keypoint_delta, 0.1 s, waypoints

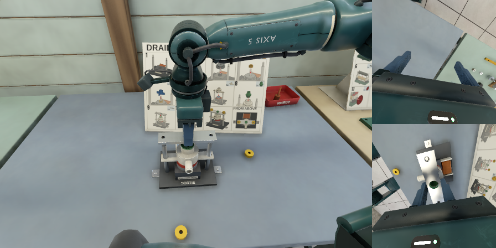R 4 309 308, 0 100 0, -6 0 100, 33. L -436 250 180, 0 100 0, -96 0 -27, 110. Base. Head -16 42. Camera 1265, 0 67 75, 100 0 0

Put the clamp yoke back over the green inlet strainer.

R500506500498500531502500468 L500500500 B500500500 E501500
